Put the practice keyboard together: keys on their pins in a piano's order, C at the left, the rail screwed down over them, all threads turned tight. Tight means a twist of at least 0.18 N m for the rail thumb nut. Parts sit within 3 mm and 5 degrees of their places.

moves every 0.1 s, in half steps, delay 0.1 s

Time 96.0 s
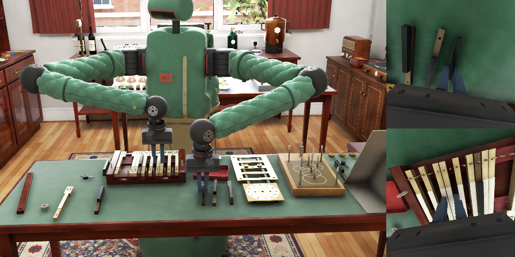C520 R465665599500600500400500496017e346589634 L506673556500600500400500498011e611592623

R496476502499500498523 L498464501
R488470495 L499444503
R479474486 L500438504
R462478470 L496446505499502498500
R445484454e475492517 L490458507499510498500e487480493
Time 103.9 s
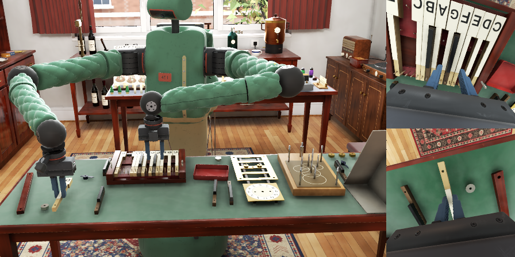C520 R390664537501600499400501494011e328591647 L463659595501600500600499504040e587589611

R534460548 L578490459501502502500
R546470566503502501500 L596496450
R560478584 L609500441500502500500e575504540
R571486601e488492511 L617502434e569502541
R577492613e489492510 L622502432500504500500e567506542
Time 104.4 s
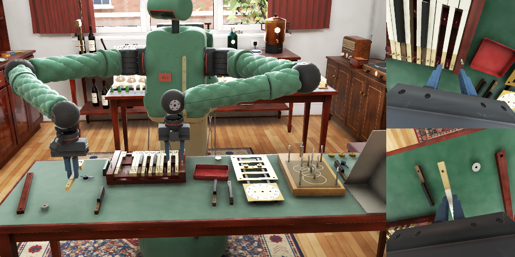C520 R401654550500600500400500495011e324586651 L485656583500600500600500502040e605587620

R579492617e494492505 L623504433e563508544
R581496616e500498500 L620508435499502498500e554510539
R579496612e504498495 L613508436499502498500e542510532
R568498600e507498492 L596514445500504500500e529510525
R560504588e509500491 L582522455
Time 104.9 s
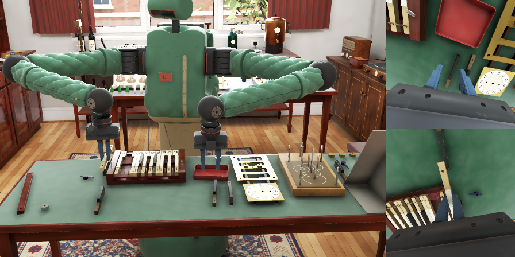C520 R422652580500600500400500495011e321583655 L516657565500600500600500500040e623588632

R548510570 L558528468497502499500
R536518556 L541534479
R523524535 L519532490
R511530521 L507528496
R503530510 L500516500
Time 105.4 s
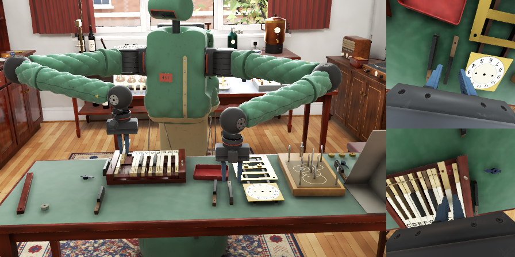C520 R434655597500600500400500495011e322584653 L531664556499600500600501498040e628592636

R499524503
R498514501
R499506503
hold
hold
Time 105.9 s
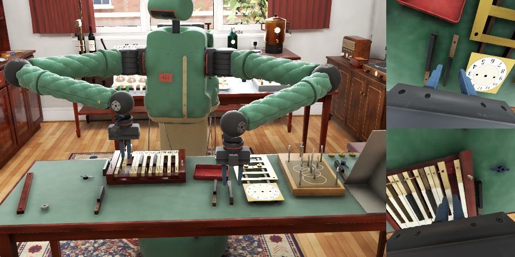C520 R434660598500600500400500495011e322587653 L532666556499600500600501498040e628593636

hold
hold
R496502502 L496500502
L495500503
R496502502
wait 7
R499504503500502500500
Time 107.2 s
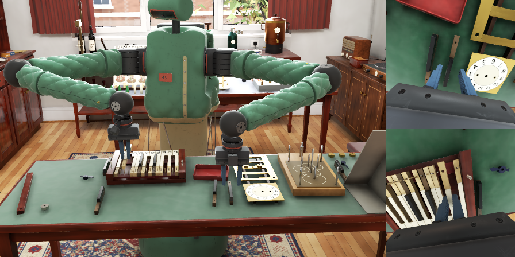C520 R434660598500600500400500495011e322587653 L531666556499600500600500498040e628593636

R499508503
R498510501
R498512501
R499512503e503502494
R499512503e506502495
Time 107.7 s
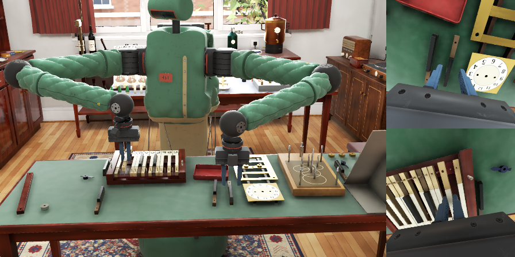C520 R434662598500600500400500496011e322588653 L531666556499600500600501498040e628593636

R498512501e504502495
R498516501
R500508500
R499512503
R499514503
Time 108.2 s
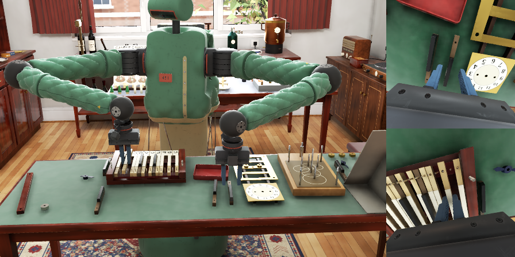C520 R434665598500600500400500496011e322588653 L531666556499600500600501498040e628593636

R498512501
R499510503
R499506503
hold
hold
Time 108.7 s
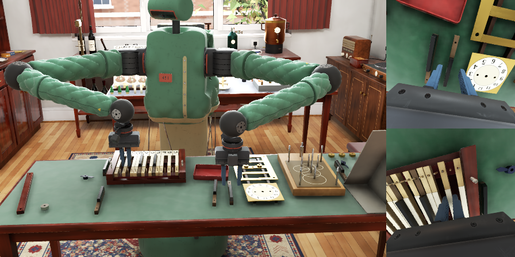C520 R434667598500600500400500496011e323590652 L531666556499600500600500498040e628593636

L495508503500500500482
L492516502
L494526501500502500500e483506484
L496530502
L496526502
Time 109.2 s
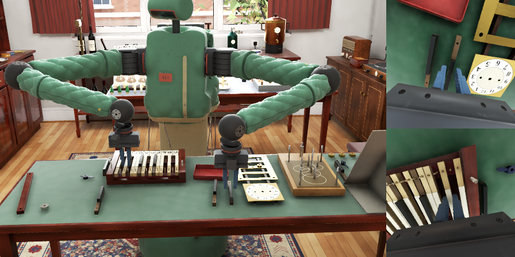C520 R434667598500600500400500496011e323590652 L530670556499600500600501497022e627594635

L499518503
hold
L499502503
R498500501500500500510 L499502503500500500478
R498502501500500500506
L498500501
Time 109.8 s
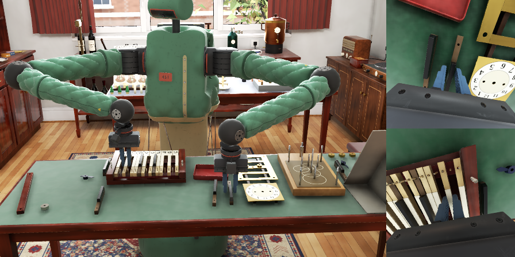C520 R434667598500600500400500496011e323589652 L530674556499600500600501497022e627595635

hold
R499500503
hold
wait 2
R498486501 L499482503
R498474501 L499462503
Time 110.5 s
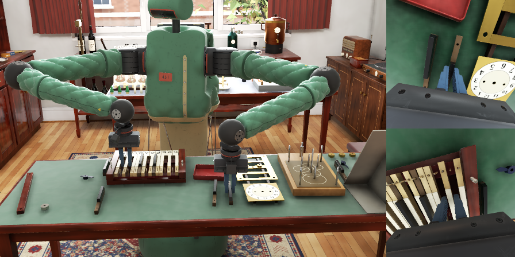C520 R434667598500600501400500496017e323589652 L530674556499600500600501497011e627595635

R497470504 L499444503
R498474505 L497438504
R496478505 L494442505501496497500
R491484505497506499504 L489454508501488497500
R486488507499526498500 L480462513500468500500e485480488
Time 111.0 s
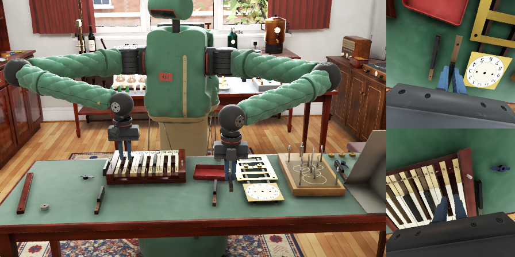C520 R434660598500600500400500496017e322587653 L530660556500600500600500498011e628591636

R483490511500550500500 L471468522500444500500
R481492515500572500500e493498508 L459474530500424500500
R479492516500588500500e487492514 L450480538500410500500
R478496514500592500500e489496513 L444486540500408500500
R478500514500594500500e489504513 L444494543500408500500
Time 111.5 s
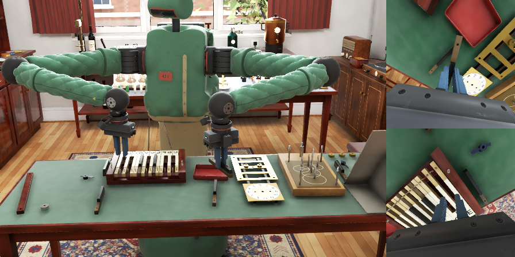C520 R429657601500600499411501546021e318585658 L521652562500600500586500552011e625585634

R480496513500596500500e487498514 L441490542500408500500
R479500516502592499500e490504512 L442496544501410502500
R479500516500594500500e490506512 L442496544501408502500
R478500514500594500500e490504512 L442496544500408500500
R480502513500592500500e490504512 L444498543500408500500
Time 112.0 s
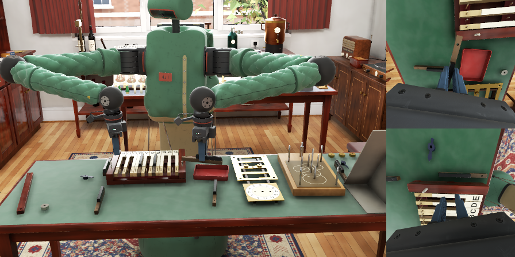C520 R424657604500600500479500598021e313585663 L505650574500600500517500599011e619583629

R480502513500592500500e490502512 L441498542500408500500
R481504515500592500500e488500515 L444498543500410500500
R481502515500594500500 L442496544500408500500
R479506516502596499500 L442500544500406500500
R480502513500596500500e489504513 L441496542500406500500e451488471
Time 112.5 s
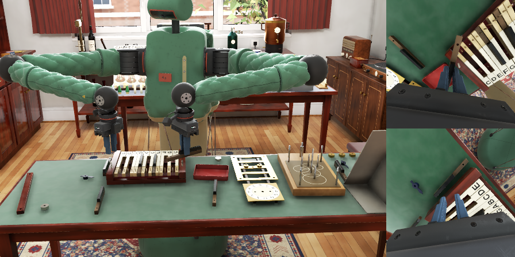C520 R418658608500600499561500579021e309586669 L490650585500600500437500578011e610582623

R481508515500594500500e489502513 L444504543500406500500e449488472
R484508513500584500500e490502512 L447508541500412500500
R488510511500566500500 L454514538500424500500
R493512508500542500500 L466516527501448502500
R496514505500518500500 L476520519501474502500
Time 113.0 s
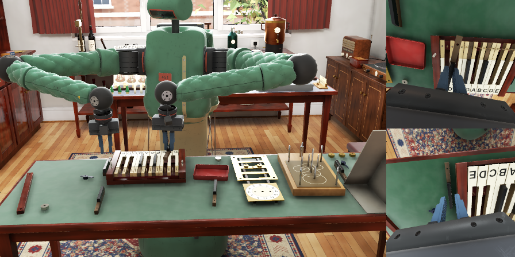C520 R413659611500600500599500513021e305587674 L475651596501600500400501508011e598579617

R499512503 L489526513500490500500
R501510502 L495532507
R501506502500500500500 L499528503
L501520502
L504510503
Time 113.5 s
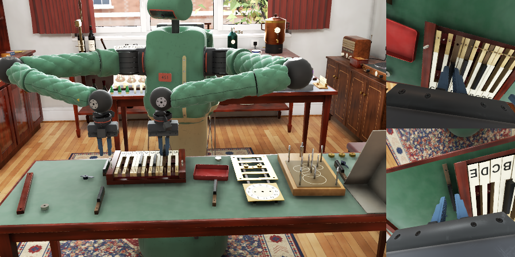C520 R412662611500600500600500505021e305588674 L471657598500600500400500496011e594583614

hold
hold
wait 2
R504502503
R505502502 L504502500
R505500502 L505502502
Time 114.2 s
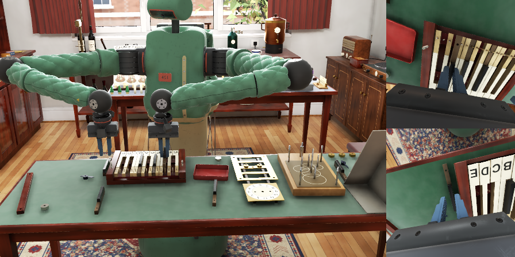C520 R412662611500600500600500505021e304588674 L471658599500600500400500496011e594584614

hold
hold
hold
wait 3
L503504501499500498500
L503508501
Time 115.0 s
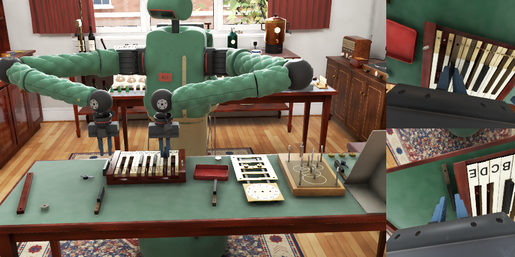C520 R412662611500600500600500505021e305588674 L472659599501600500400501496011e595584615

L503510501
L503512501
L501512502
L501512502
L501514502
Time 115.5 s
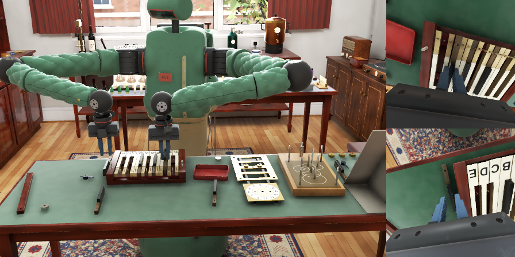C520 R412662611500600500600500505021e305588674 L472661598501600500400501496011e594585614

L503514501
L503512501
L503510501
L501510502
hold
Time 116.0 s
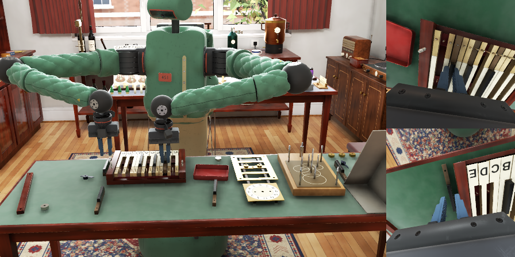C520 R412662611500600500600500505021e305588674 L472664598501600500400501496011e594587614

hold
hold
R499510503499500494500
R496520502501500488500 L503500501500498500500
R494526501501500484500
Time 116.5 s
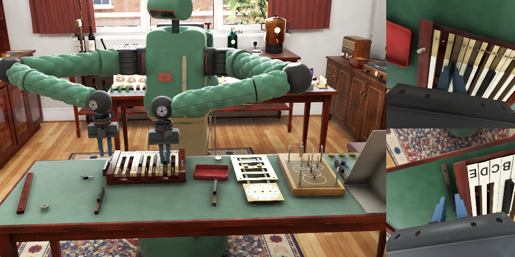C520 R412663611503600500600497505021e304589675 L472665598501600500400501496011e594587614

R496526500500500482500
R499524503501502488500
R504520503
R505518502
R505516502
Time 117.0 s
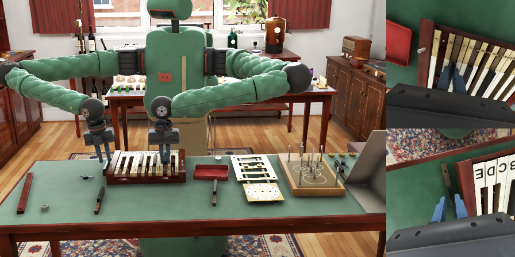C520 R411669611513599500599487504021e301594680 L472665598501600500400501495011e594587614

R505516502
R505516502e509500486
R503512501
R503508501
hold
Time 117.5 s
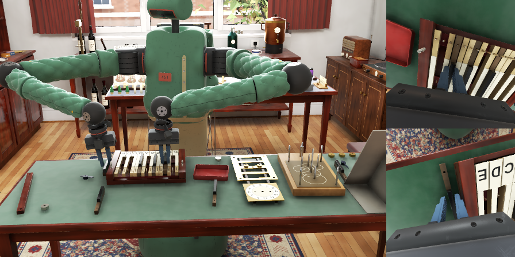C520 R412673611513599500599487504021e301595679 L472665598501600500400501495011e594587614

hold
R501500502500500500479 L501502502500500500510
L501502502498500501506
hold
L501500502500500500500
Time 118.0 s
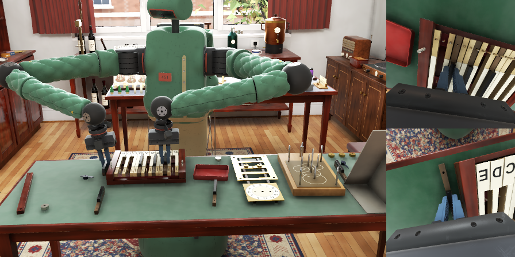C520 R412674611513599500599487504011e301595679 L472665598501600500400501495021e594587614

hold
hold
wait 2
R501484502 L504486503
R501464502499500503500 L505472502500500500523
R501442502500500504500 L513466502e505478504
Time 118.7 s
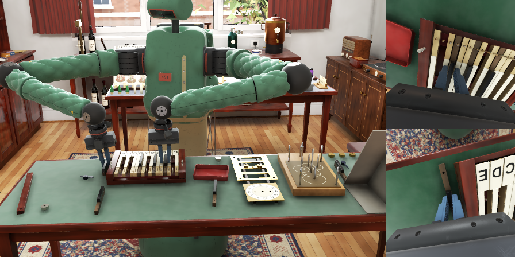C520 R412672611513599500599487504011e301595679 L472664598501600500400501495017e594587614

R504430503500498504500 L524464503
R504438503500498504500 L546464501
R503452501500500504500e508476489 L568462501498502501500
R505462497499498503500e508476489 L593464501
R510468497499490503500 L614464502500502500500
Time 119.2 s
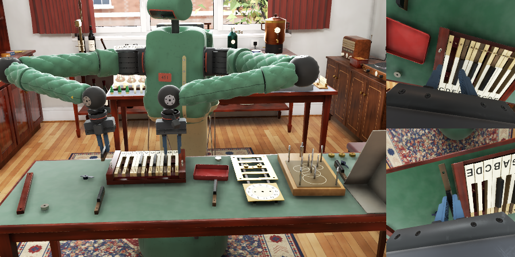C520 R412657611510600500599490504011e302588679 L481654598501600500400501496040e603581619

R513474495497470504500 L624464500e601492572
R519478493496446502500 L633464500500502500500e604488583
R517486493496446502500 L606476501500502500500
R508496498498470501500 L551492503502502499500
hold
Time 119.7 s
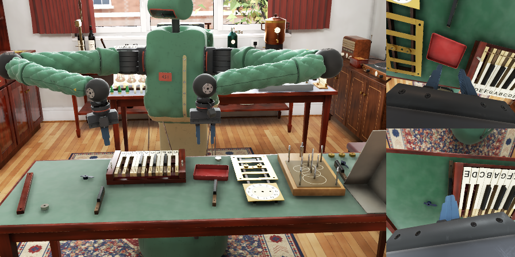C520 R415650609507600500593493535000e304584675 L512645598500600499400500498040e630579639

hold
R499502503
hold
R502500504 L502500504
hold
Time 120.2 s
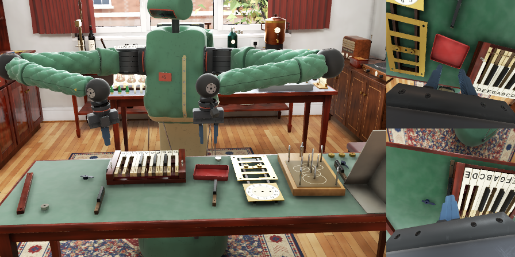C520 R415650609508600501592493539000e304584675 L513645598501600500400501498040e631579640

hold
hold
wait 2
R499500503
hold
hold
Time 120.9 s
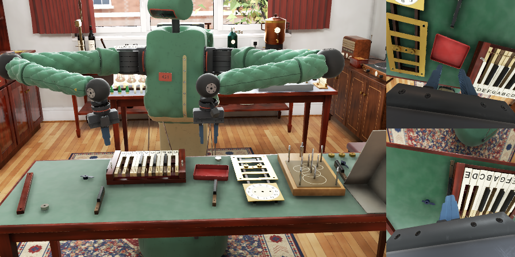C520 R415650609508600501592493539000e304584675 L513645598501600500400501498040e631579640

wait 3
R500506500498482501540 L510500502
R501512497498464501540 L523500501
R500516496498446501540 L546500501
R501520493496434502540e511508483 L569498502500502500500
R501522493494428501540e509506486 L594496503
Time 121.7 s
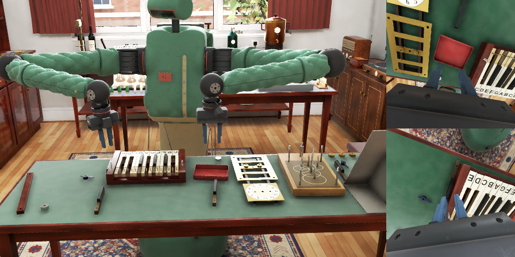C520 R415652608507600501580494560029e305586674 L518644597501600500400501498040e635579643

R501522493496426500540e509506486 L615496501500502500500
R502520495496426502540 L629496500500502500500e567512589
R502520495496428502522 L633496500500502500500e565514595
R500520496498432501500 L638494500500502500500e560514597
R496522497498442501500 L638498500500502500500
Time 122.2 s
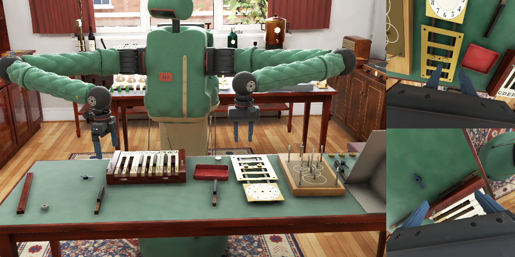C520 R415657606505600502525497597110e306587672 L549643597501600500400501500040e653583667

R497524499498464501500 L635494499
R496528502499486503500 L636494501499502498500
R496530502501496502500 L638494500499504498500
R498528501501500502500 L638496500
R498530501501500502500 L640494499500502500500
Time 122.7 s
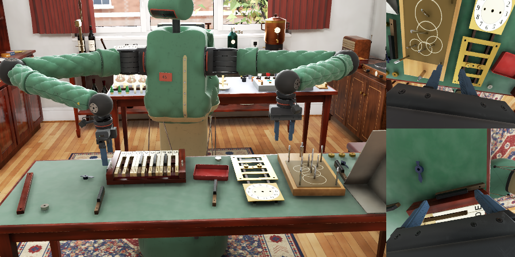C520 R415664605503600503495497600110e307590670 L586642596500600500400500502040e666589694

R498530501501500502500 L636494501
R496528502501500502500 L629498500499502498500
R497526504502500504500 L624502500499502498500
R497520504 L609516502
R498514501 L589530501
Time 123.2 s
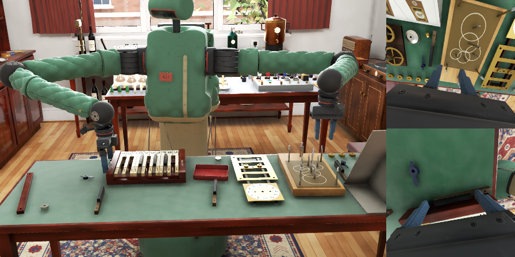C520 R415671605500600504495496600110e309593668 L623641596500600500400500504040e671594713

L564548501
L540562499
L521572501
L505572502
L499564503
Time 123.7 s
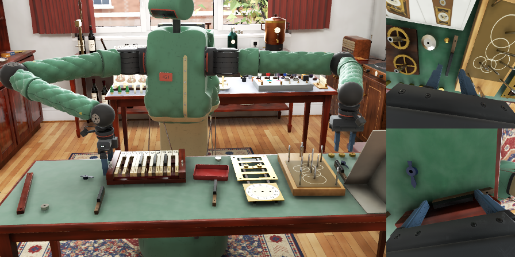C520 R415673605500600504496496600110e309594668 L639655595500600500400500504040e672595717

L499546503
L499526503
L496512502
L496504502
hold
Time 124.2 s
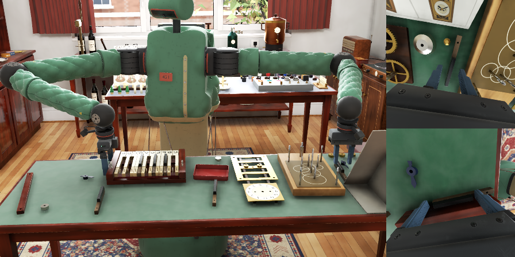C520 R415673605500600504496496600110e309594668 L639666595500600500400500504040e672596717

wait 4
L496498502
L495498503
hold
hold
hold
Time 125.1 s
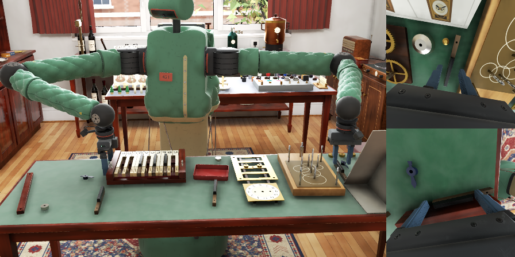C520 R415673605500600504496496600110e309594668 L638666595500600500400500504040e672596717

R499502503498500501479
hold
R499500503500500500500
hold
hold
R498502501500500500495
